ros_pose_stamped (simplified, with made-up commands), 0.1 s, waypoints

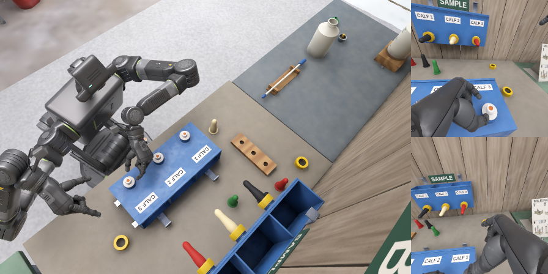R 439 -323 354, 38 52 -76, 81 -59 0, 72, tips 15 -12 123, 15 106 124, 6 44 75, -10 40 67, -21 39 60. L 428 -170 165, -9 -67 -74, -99 13 1, 23, tips 16 -20 124, 15 -72 126, 6 -44 65, -10 -42 58, -22 -41 53. Base. Camera 798 -343 1150, -19 41 -89, 87 49 4
right_pose: {position: {x: 0.4385, y: -0.3234, z: 0.3538}, orientation: {x: -0.838, y: -0.424, z: -0.306, w: 0.155}}
right_gripper: {position: 0.0720}
right_thumb: {thumb_x: 0.0149, thumb_y: -0.0123, thumb_z: 0.1228}
right_index: {index_x: 0.0153, index_y: 0.1055, index_z: 0.1238}
right_middle: {middle_x: 0.0063, middle_y: 0.0437, middle_z: 0.0746}
right_ring: {ring_x: -0.0099, ring_y: 0.0398, ring_z: 0.0665}
right_little: {little_x: -0.0215, little_y: 0.0391, little_z: 0.0599}
left_pose: {position: {x: 0.4281, y: -0.1699, z: 0.1647}, orientation: {x: 0.617, y: -0.699, z: 0.237, w: 0.273}}
left_gripper: {position: 0.0226}
left_thumb: {thumb_x: 0.0155, thumb_y: -0.0205, thumb_z: 0.1244}
left_index: {index_x: 0.0153, index_y: -0.0723, index_z: 0.1259}
left_middle: {middle_x: 0.0064, middle_y: -0.0438, middle_z: 0.0650}
left_ring: {ring_x: -0.0097, ring_y: -0.0417, ring_z: 0.0584}
left_little: {little_x: -0.0222, little_y: -0.0410, little_z: 0.0527}
base: {forward: 0.0000, left: 0.0000, turn_left: 0.000}

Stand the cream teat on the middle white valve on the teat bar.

right_pose: {position: {x: 0.4388, y: -0.3226, z: 0.3539}, orientation: {x: -0.838, y: -0.423, z: -0.308, w: 0.156}}
right_gripper: {position: 0.0716}
right_thumb: {thumb_x: 0.0149, thumb_y: -0.0125, thumb_z: 0.1227}
right_index: {index_x: 0.0154, index_y: 0.1050, index_z: 0.1242}
right_middle: {middle_x: 0.0063, middle_y: 0.0434, middle_z: 0.0745}
right_ring: {ring_x: -0.0102, ring_y: 0.0397, ring_z: 0.0664}
right_little: {little_x: -0.0212, little_y: 0.0388, little_z: 0.0597}
left_pose: {position: {x: 0.4549, y: -0.0519, z: 0.1987}, orientation: {x: 0.675, y: -0.648, z: 0.251, w: 0.248}}
left_gripper: {position: 0.0313}
left_thumb: {thumb_x: 0.0155, thumb_y: -0.0148, thumb_z: 0.1243}
left_index: {index_x: 0.0154, index_y: -0.0784, index_z: 0.1251}
left_middle: {middle_x: 0.0064, middle_y: -0.0438, middle_z: 0.0735}
left_ring: {ring_x: -0.0096, ring_y: -0.0413, ring_z: 0.0645}
left_little: {little_x: -0.0205, little_y: -0.0388, little_z: 0.0588}
base: {forward: 0.0000, left: -0.0004, turn_left: 0.000}
